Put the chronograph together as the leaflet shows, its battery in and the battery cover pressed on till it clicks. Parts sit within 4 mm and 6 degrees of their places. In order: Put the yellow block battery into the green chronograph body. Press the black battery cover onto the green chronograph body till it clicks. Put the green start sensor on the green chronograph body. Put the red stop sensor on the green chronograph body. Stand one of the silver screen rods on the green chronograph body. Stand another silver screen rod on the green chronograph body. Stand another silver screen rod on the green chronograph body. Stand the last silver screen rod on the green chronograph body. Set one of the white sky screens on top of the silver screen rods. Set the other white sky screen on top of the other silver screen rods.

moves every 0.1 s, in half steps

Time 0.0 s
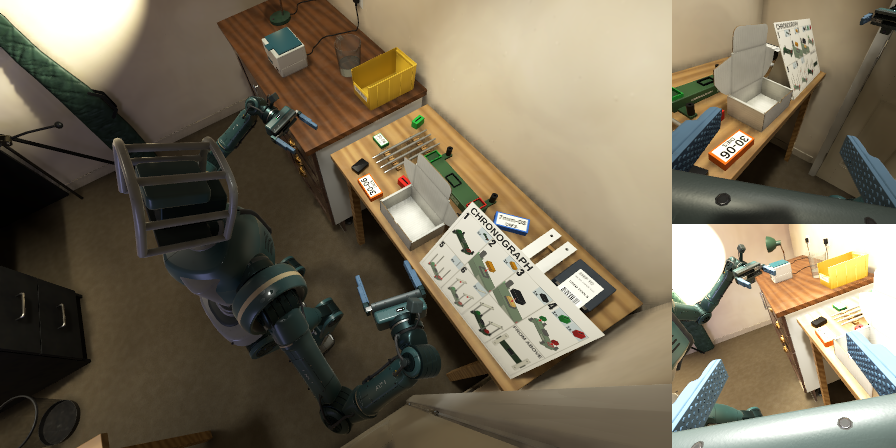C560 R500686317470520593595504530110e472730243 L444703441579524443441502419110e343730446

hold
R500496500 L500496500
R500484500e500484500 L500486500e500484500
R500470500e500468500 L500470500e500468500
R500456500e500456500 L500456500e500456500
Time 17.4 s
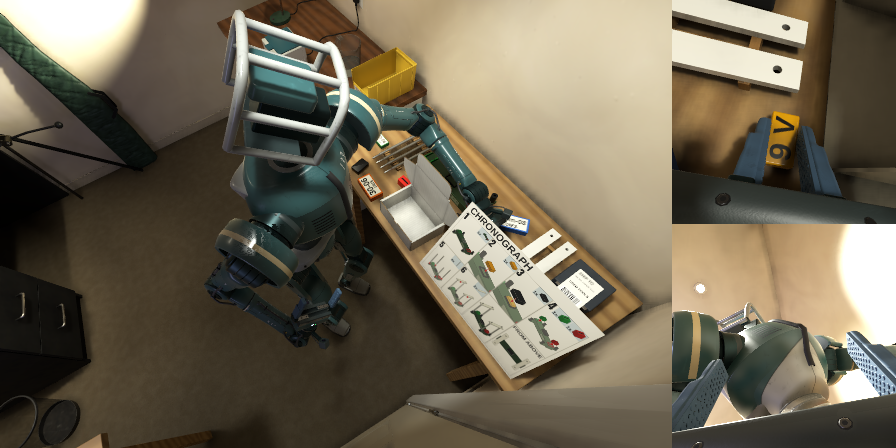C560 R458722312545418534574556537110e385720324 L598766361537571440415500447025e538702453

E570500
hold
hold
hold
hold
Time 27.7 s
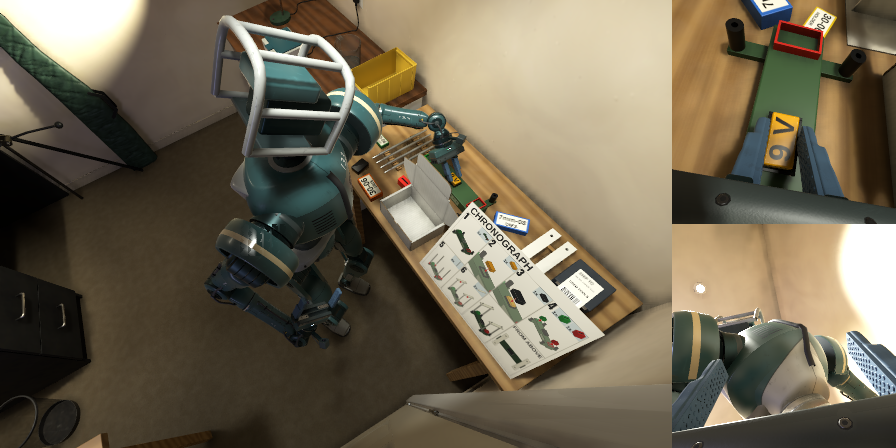C560 R458722312545418534574556537110e384720324 L573755429533572439411501454031e482706477

hold
hold
hold
hold
hold
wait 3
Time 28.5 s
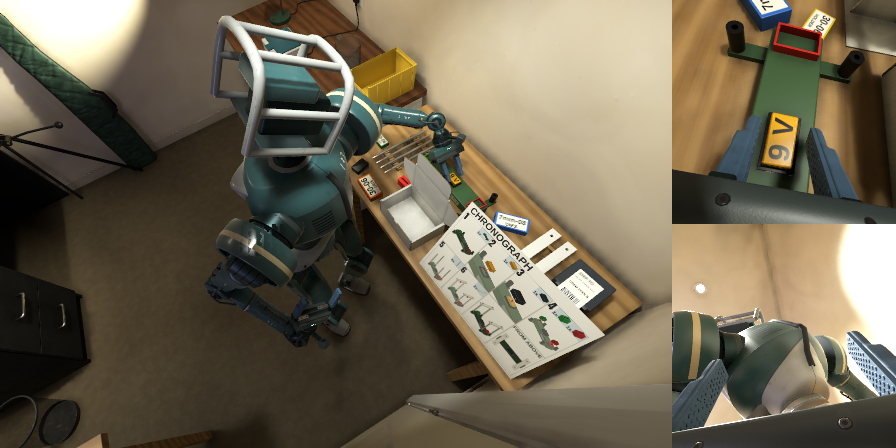C560 R458722312545418534574556537110e384720324 L573755429533572438411501454042e482706477

L498484503501500503514
L495466509
L493442517
L492424523
L502406517
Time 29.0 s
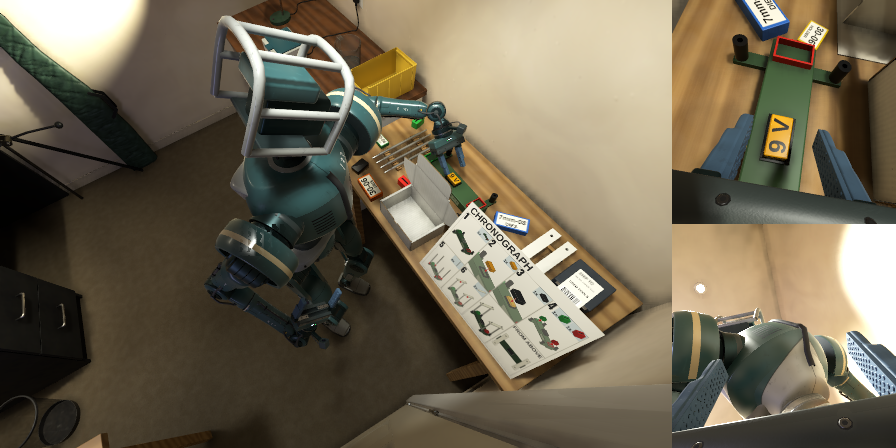C560 R458722312545418534574556537110e384720324 L572744432532572439411500454056e480702480

L514398503
L518394496
L514394496
L506392497
L501392498
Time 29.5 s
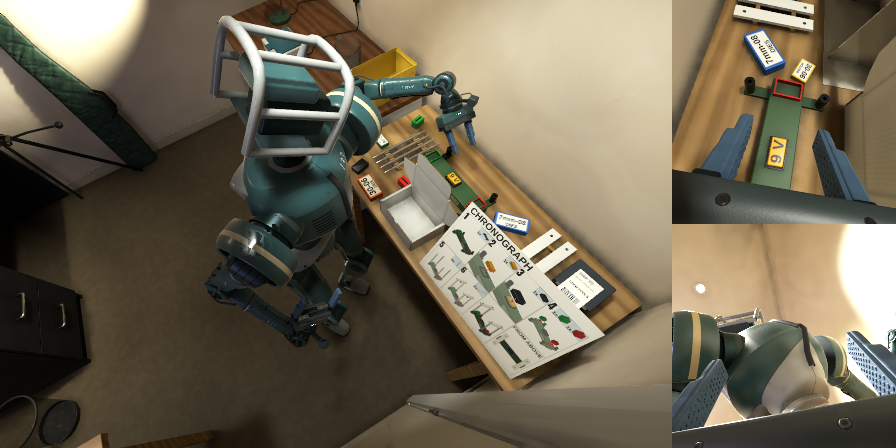C560 R458722312545417534574556537110e384720324 L575717432532573439411500454056e486694484

L496392500
L492392502500502500500
L487392502
L485396503
L484412505
